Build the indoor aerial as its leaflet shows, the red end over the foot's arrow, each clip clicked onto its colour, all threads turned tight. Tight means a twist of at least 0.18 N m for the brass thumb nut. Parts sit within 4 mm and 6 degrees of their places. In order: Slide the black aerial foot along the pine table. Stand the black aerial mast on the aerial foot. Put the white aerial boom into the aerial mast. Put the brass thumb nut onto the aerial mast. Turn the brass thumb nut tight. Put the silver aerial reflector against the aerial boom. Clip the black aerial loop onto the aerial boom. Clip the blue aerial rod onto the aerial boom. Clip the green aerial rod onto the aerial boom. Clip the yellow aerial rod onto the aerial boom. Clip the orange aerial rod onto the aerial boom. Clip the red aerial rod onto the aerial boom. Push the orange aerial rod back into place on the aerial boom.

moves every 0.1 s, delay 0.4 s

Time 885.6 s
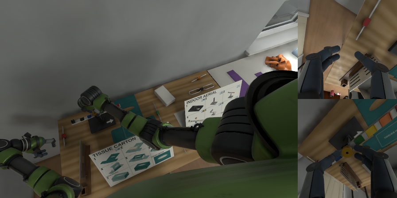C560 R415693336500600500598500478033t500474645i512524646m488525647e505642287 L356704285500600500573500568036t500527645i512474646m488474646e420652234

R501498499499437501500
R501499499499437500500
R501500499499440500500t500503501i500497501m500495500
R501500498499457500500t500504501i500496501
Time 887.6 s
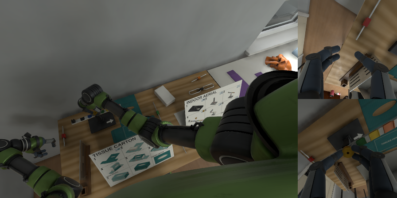C560 R415693336501600500599499487020t500481645i512518646m488518646e505642287 L356704285500600500573500568036t500527645i512474646m488474646e420652234

R501497499500440500500i500503500m500503500
R501498499500437501500
R501498499499437501500
R501498499499437501500i500501500m500501500
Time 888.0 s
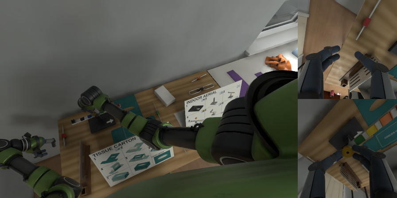C560 R415693336501600500599499485025t500478645i512520646m488520647e505642287 L356704285500600500573500568036t500527645i512474646m488474646e420652234

R501498499499437501500
R501499499499437501500
R501500499499440500500t500503500i500496500m500495500
R501500499499457500500t500504500
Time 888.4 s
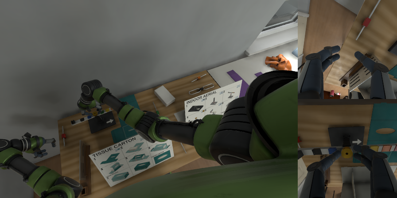C560 R415693336501600501585499552030t500476645i512523646m488523647e500636294 L356704285500600500573500568036t500527645i512474646m488474646e420652233

R501500498499481500500i500496500
R502500499500512500500
R502500499500537500500t500506498i500496499m500495498
R502500499500554500500t500511496i500493497m500491496
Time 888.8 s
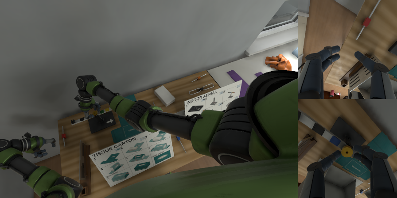C560 R415693336500600501530499595029t500477645i512523646m488523647e490625302 L356704285500600500573500568036t500527645i512474646m488474646e420652233

R502499499500561501500t500511496i500492497m500490497
R501499499500563501500t500511496i500491497
R501498499500563501500
R501498499500563501500
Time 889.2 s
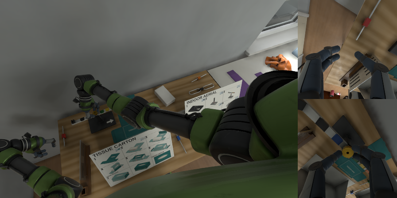C560 R415693336500600500528500596023t500479645i512519646m488519647e490624302 L356704285500600500573500568036t500527645i512474646m488474646e420652233

R501499499500563501500m500491497
R501499499500563501500
R501498499500559501500t500508498i500494498m500493498
R500498499500543501500t500503499i500498499m500498499
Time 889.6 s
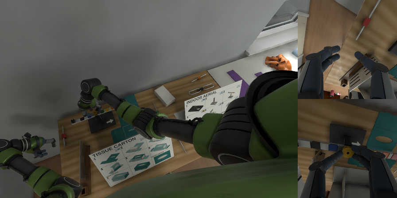C560 R415693336501600500583499555020t500481644i512518646m488518646e500636295 L356704285500600500573500568036t500527645i512474646m488474646e420652233

Rt500499500i500501500m500501500
Rt500498500i500502500m500502500
Rt500497500i500503500m500503500
Ri500503500m500503500
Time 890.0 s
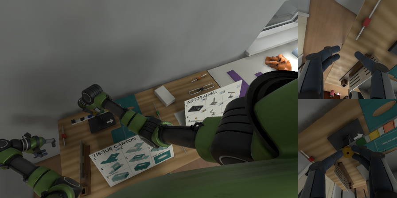C560 R415693336501600500599499487020t500481644i512518646m488518646e505642287 L356704285500600500573500568036t500527645i512474646m488474646e420652234

hold
Ri500502500m500503500
Rt500499500i500502500
Rt500498500
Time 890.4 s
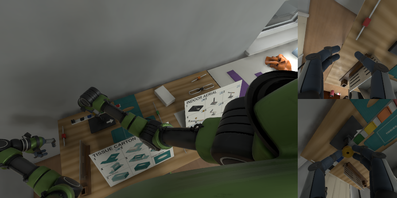C560 R415693336500600500595500467024t500479645i512519646m488520646e506642286 L356704285500600500573500568036t500527645i512474646m488474646e420652234

Rt500498501i500502501
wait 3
R502498500500496500500
R502498499500479500500
R502497499500460500500
R501498499500446500500
R501498499500440501500
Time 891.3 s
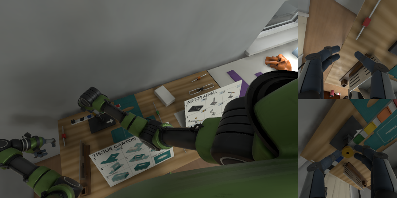C560 R415693336500600500595500467032t500475646i512525647m488524646e505642286 L356704285500600500573500568036t500527645i512474646m488474646e420652234

R500498500500438501500
R501498499500437501500
R501498499500437501500
R501498499499437501500
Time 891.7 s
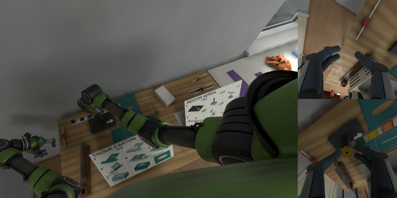C560 R415693336501600500600499502033t500475646i512525647m488524646e504641289 L356704285500600500573500568036t500527645i512474646m488474646e420652234

R501499499499437501500
R501499499499440500500t500505500i500495500m500496500
R501500499499457500500i500494500m500495500
R501500499499480500500t500505500
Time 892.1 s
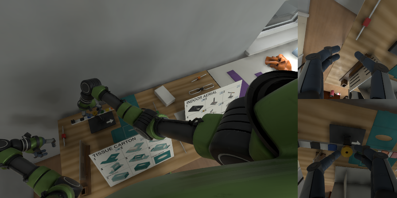C560 R415693336501600501575499566033t500475646i512525647m488524646e498634296 L356704285500600500573500568036t500527645i512474646m488474646e420652233

R502501499500512500500t500503499i500498499m500498500
R502500499500538500500t500506498i500496499m500496499
R502500499500554500500t500509497i500494498m500493498
R502499499500561501500i500493498
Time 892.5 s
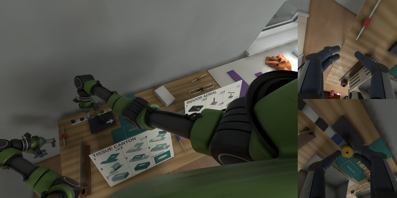C560 R415693336500600501518499598026t500478646i512521647m488521646e488622303 L356704285500600500573500568036t500527645i512474646m488474646e420652233

R501499499500563501500t500509497i500493498m500492497
R501499499500563501500
R501498499500563501500
R501498499500563501500m500493498
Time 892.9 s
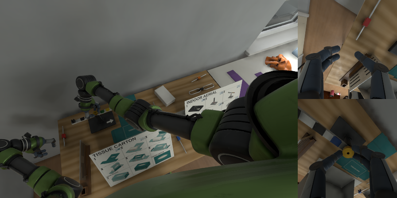C560 R415693336501600501544499590021t500481645i512518646m488520646e492627300 L356704285500600500573500568036t500527645i512474646m488474646e420652233

R501498499500563501500
R501498499500560501500
R500498499500543502500
hold
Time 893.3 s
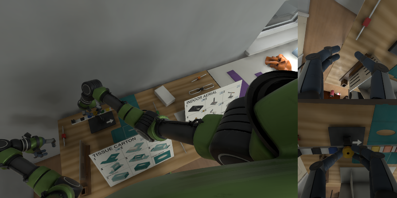C560 R415693336501600500592499539020t500481645i512518646m488519646e502638293 L356704285500600500573500568036t500527645i512474646m488474646e420652233

hold
hold
hold
hold
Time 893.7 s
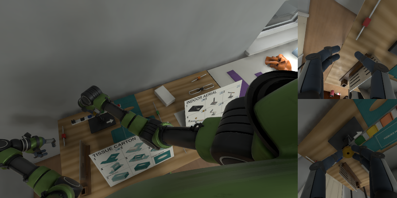C560 R415693336501600500598499480020t500481645i512518646m488519646e506642286 L356704285500600500573500568036t500527645i512474646m488474646e420652234

Rt500504499i500497499m500496499
R501498499500496500500t500501500i500499500m500499500
R502497499500480499500t500499500i500502500m500502500
R502497499500461499500t500497500i500503500m500503500
R501497500500446500500t500496500i500504500m500504500
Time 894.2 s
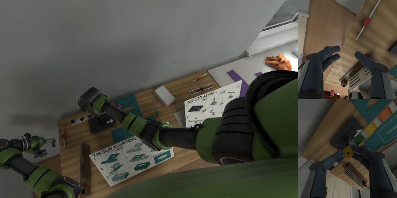C560 R415693336500600500595500467020t500481645i512518646m488519646e506643285 L356704285500600500573500568036t500527645i512474646m488474646e420652233

R501498499500439501500
R501498500500437501500
R501498499500437501500
R501498499499437501500
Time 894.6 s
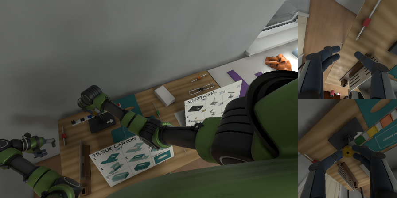C560 R415693336501600500599499485024t500479645i512520646m488521646e505642287 L356704285500600500573500568036t500527645i512474646m488474646e420652234

R501498499499437501500
R501499499499437501500
R501500499499440501500t500504500i500496500m500496500
R502500498499457500500t500505500m500495500
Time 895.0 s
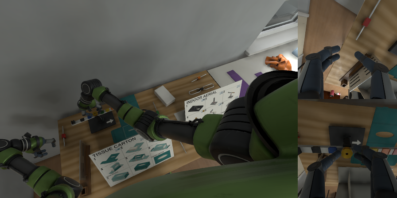C560 R415693336501600501580499559030t500476645i512523647m488524647e500636294 L356704285500600500573500568036t500527645i512474646m488474646e420652233

R502500498499480500500i500496500m500495500
R502500499500511500500t500503499i500498499m500498499
R502500499500536500500t500505498i500496499m500497499
R502500500500552500500i500496498
